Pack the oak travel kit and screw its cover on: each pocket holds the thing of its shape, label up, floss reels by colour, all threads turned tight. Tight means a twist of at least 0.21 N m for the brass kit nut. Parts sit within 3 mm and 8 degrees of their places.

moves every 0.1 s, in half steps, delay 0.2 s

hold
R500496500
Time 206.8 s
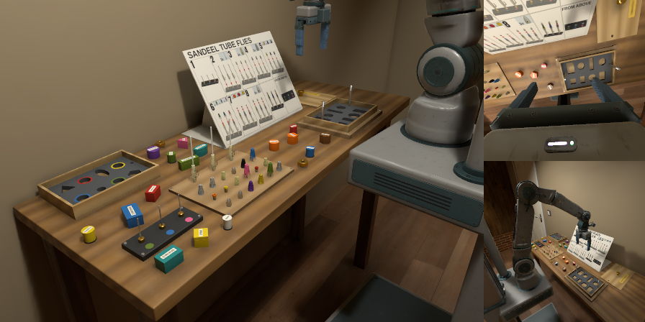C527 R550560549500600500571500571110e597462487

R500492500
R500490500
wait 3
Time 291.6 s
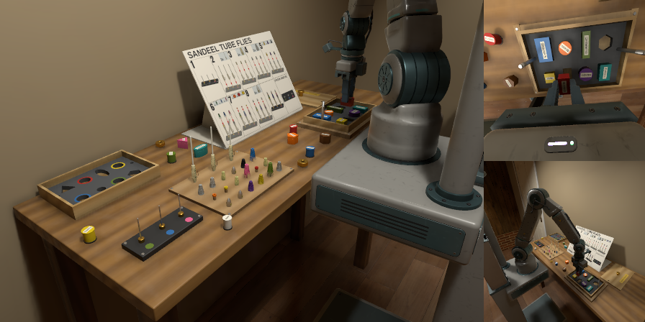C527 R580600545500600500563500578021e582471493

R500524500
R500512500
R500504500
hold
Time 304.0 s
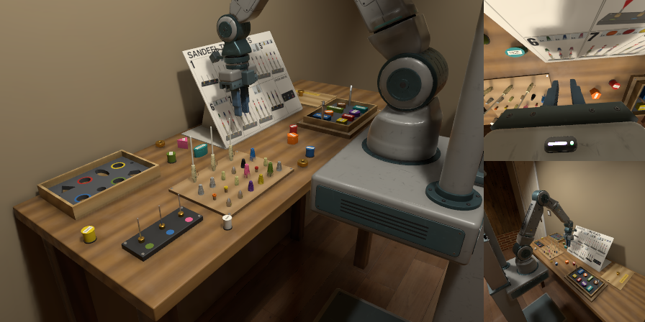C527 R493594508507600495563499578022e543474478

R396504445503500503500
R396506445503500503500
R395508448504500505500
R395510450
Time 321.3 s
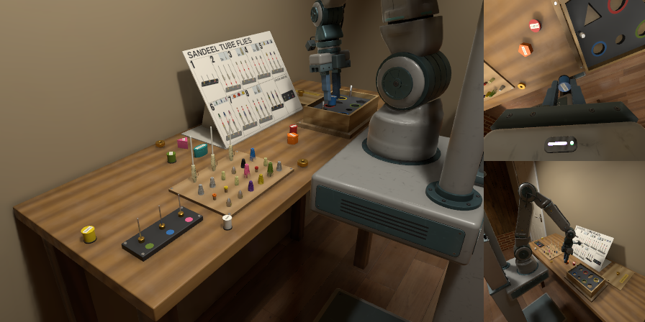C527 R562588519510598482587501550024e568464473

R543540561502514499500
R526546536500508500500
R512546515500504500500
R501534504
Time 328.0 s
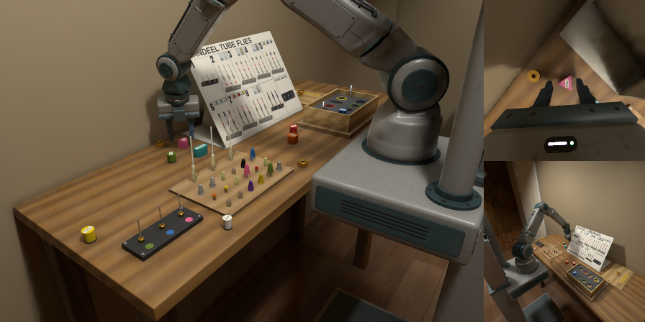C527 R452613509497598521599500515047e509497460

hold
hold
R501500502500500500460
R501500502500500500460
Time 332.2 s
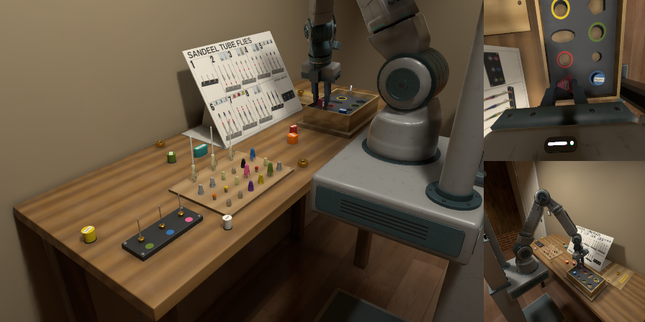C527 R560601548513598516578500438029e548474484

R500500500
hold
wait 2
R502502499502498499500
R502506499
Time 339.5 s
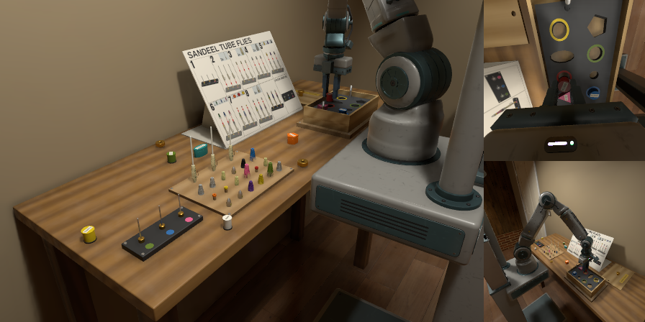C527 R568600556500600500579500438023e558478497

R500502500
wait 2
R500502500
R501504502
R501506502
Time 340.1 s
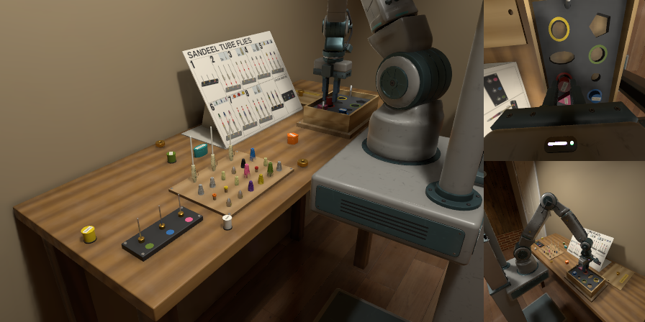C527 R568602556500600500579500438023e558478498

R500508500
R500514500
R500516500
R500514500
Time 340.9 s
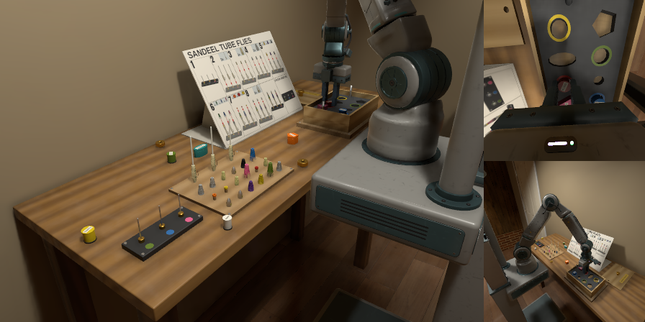C527 R568605556500600500579500438023e558480500

R500502500500500500509
hold
hold
hold
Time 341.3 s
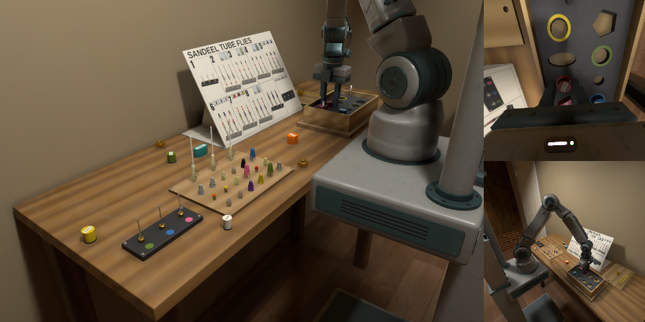C527 R568606556500600500579500438032e558480501

hold
R500482500
R496464499
R476448494500502500500
R450446484500504500507
R426452464500506500500
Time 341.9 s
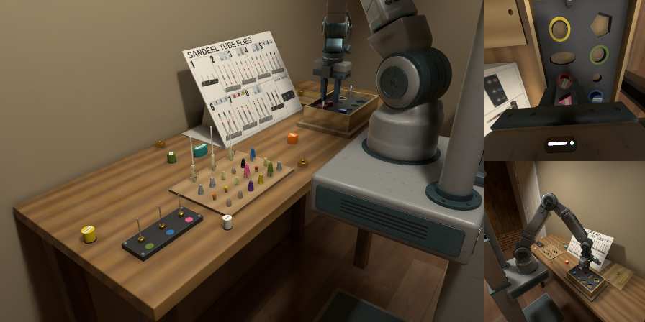C527 R567601556500600500579500438032e558479498

R416462442500506500500
R412472427
R412478420500504500500
R412484420
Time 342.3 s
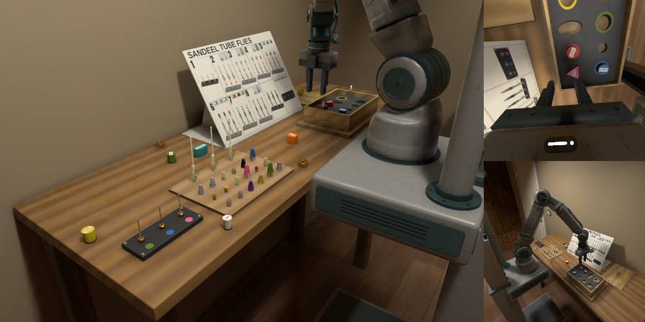C527 R553592548500600500576500435039e554473487

R412486420500504500500
R410488421
R408490421498502501500
R407494424498502501500
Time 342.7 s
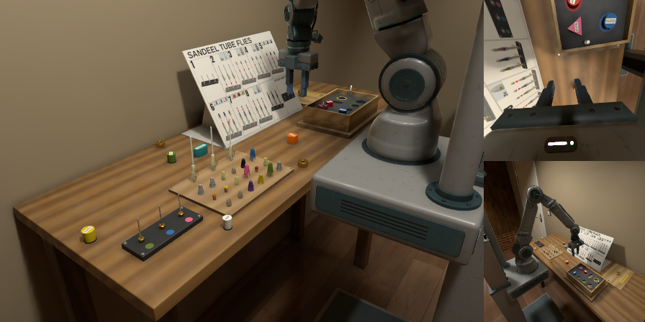C527 R535589531500600501575500433039e552468473

R406496428
R403498431500502500500
R399500434
R396504439
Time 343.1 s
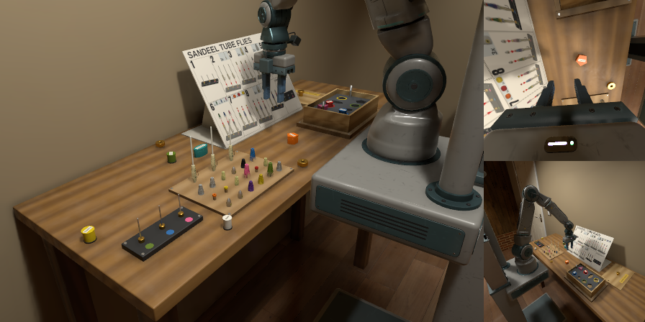C527 R514587514501600500574500432039e548467462

R396508443499500502500e449520472
R393516450
R392522455
R391532465500496500500
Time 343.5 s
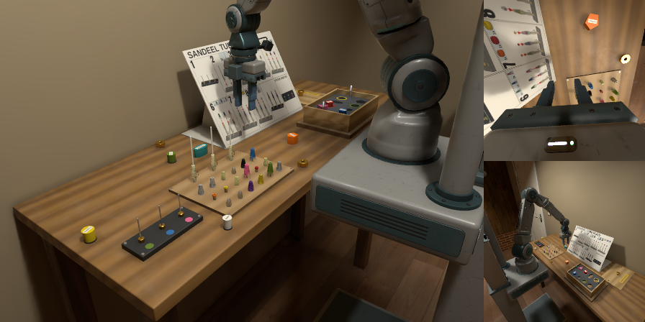C527 R496588503500600500573500432039e541469457

R393540473
R410552483500494500500
R429562490
R458562499501496502500
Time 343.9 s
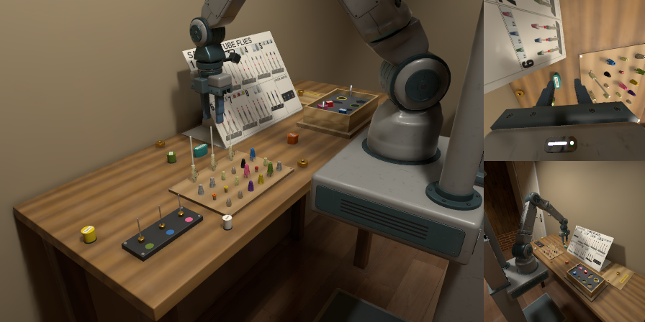C527 R474595496501600500574500433039e527478454

R480556501
R497538503
R501524502
hold
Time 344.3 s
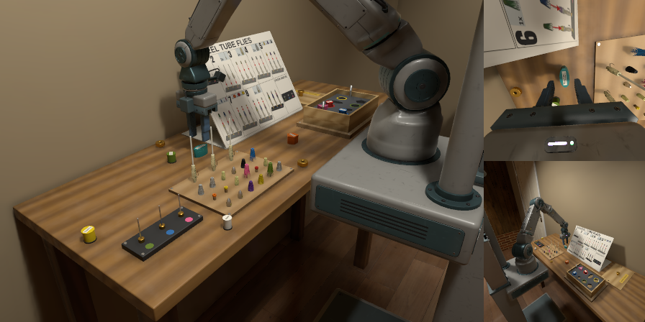C527 R466608496501600500576500435039e515489456

R502504499
hold
hold
hold
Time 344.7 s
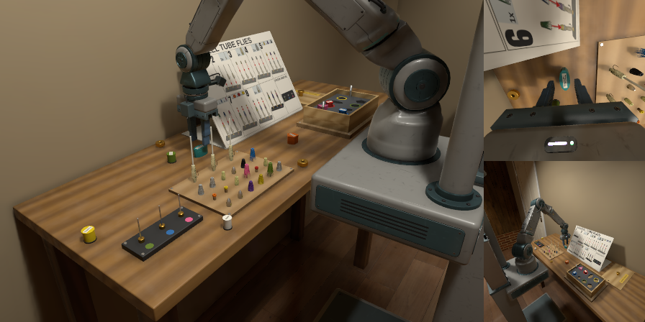C527 R466609496500600500576500435039e515489456

R500510500
R500520500
R501526502
R501524502500498500500
R500518500
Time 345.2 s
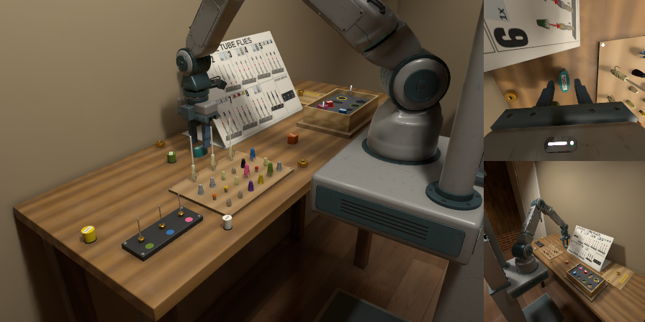C527 R466612495500600500576500435039e514490456

R500512500
hold
hold
R502500499500500500461
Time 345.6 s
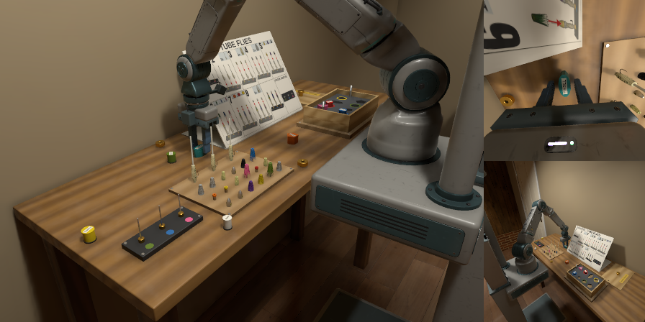C527 R466615496500600500577500436039e512492457

hold
R500500500
hold
hold
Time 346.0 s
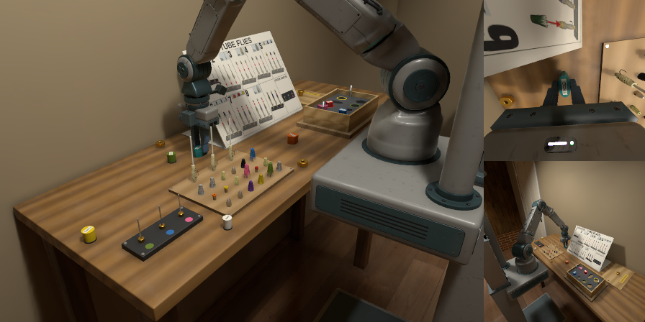C527 R466615496500600500577500436022e512492457

hold
R500482500
R502462499
R506438498
R513422501500496500500
R532408502500490500500
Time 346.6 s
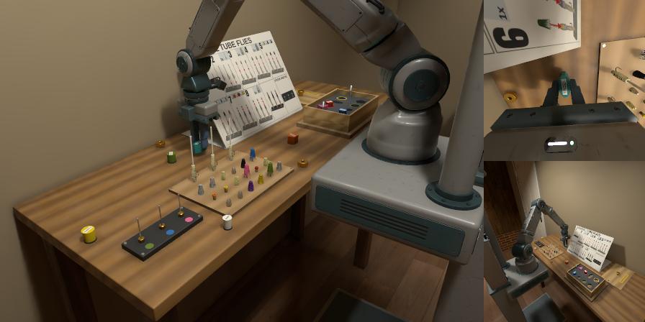C527 R467609496500600500577500436022e515488456

R552404502498484501500
R574412507500478500500
R588426511499472498500
R597440513499468498500
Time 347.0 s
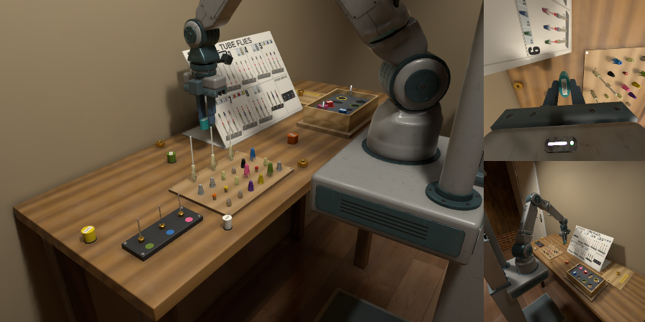C527 R474592496499600500582501442022e525479454

R602448518499466498500
R608458523499464498500
R609466528499462498500
R609472535499462498500
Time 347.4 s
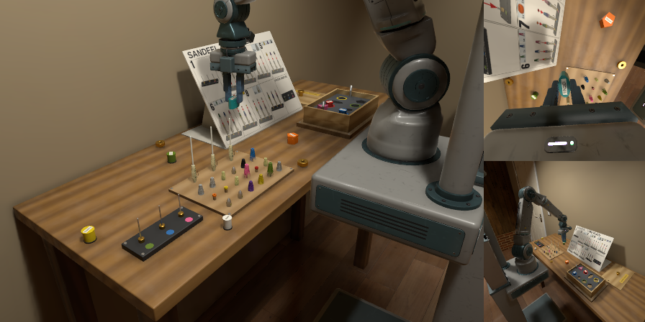C527 R494580499499600500593501462022e544468455

R608476539499460498500
R605484544500460500500
R602490549502460499500
R600494556501460498500
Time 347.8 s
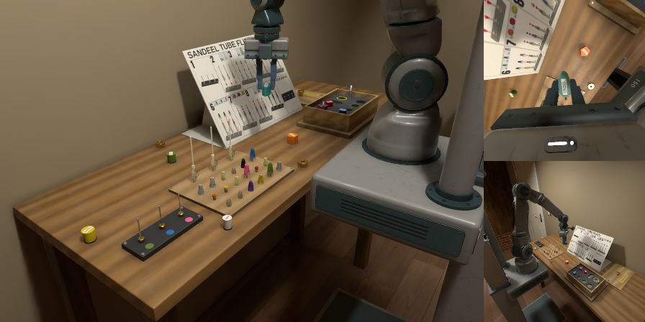C527 R516575507500600500599500489022e561462456

R597498559501460498500
R594502564499460498500
R591506569500460500500
R588508573500460500500
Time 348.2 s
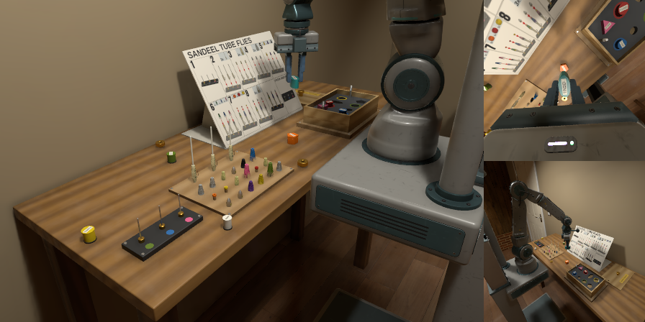C527 R536574518500600500599500517022e570460458

R584512579501460498500
R580516582501460498500
R577520587502460499500
R574526590502462499500
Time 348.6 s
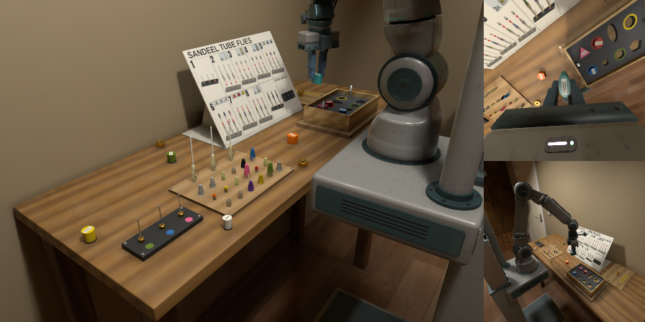C527 R553576533500600500590500544022e568462465

R568532591502462499500
R560542590501464498500e485542591
R554550585502466499500e492548591
R544562571502474499500
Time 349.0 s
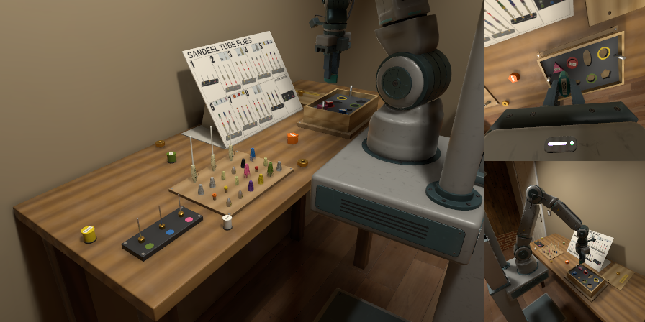C527 R567581552500600500575501566022e564467481

R531568554502480499500
R516566529
R503556512500494500500
R501538502
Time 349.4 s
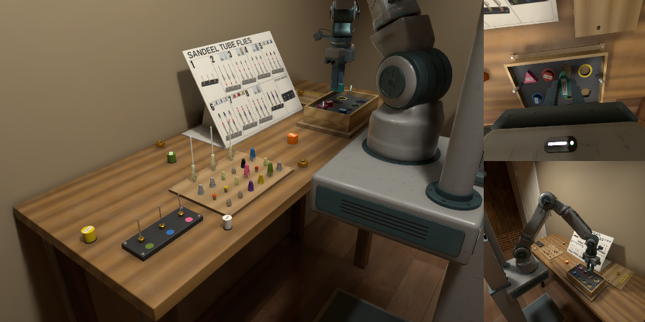C527 R575594565500600500563500578022e563477498

R500522500
R500510500
hold
hold
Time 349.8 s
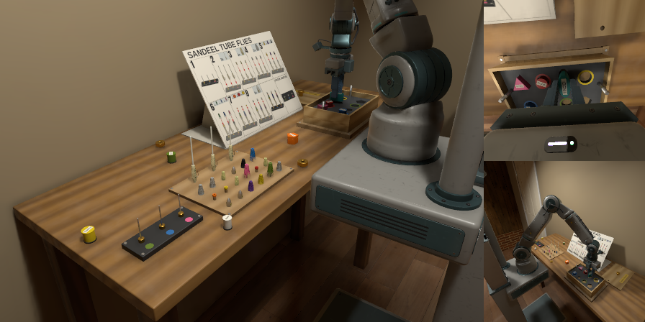C527 R575601566500600500562500579022e563481504

hold
R498502499
R498504501
R498506501
R500508500
R500512500
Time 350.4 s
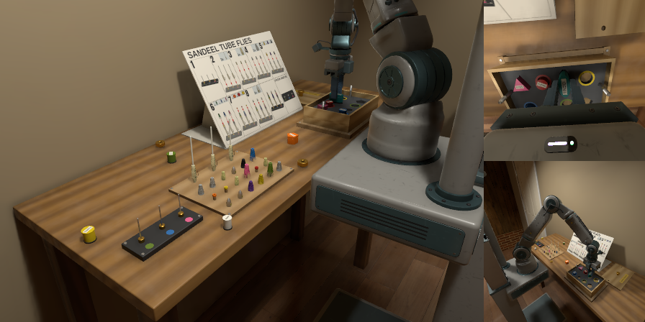C527 R575602566500600500562500579022e563482505

R500516500
R500514500
R500508500
hold
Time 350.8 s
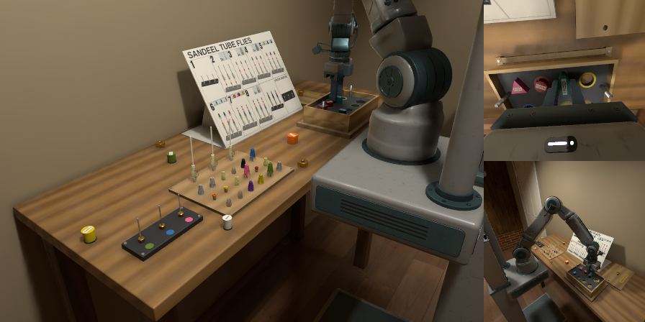C527 R575604566500600500561500579022e563483506

hold
R500500500500500500510
R500500500500500500508
hold
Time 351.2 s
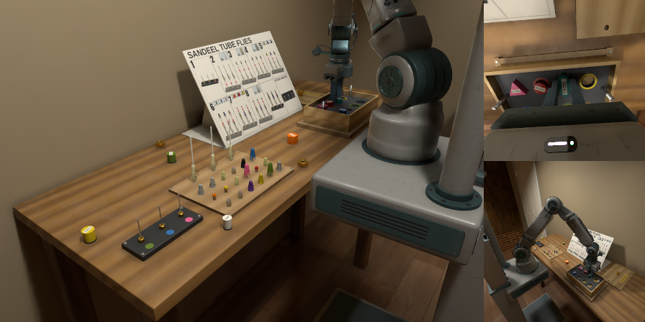C527 R575605566500600500562500579023e563483507

hold
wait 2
R500484500
R494466500500502500500
R468460496502504499500
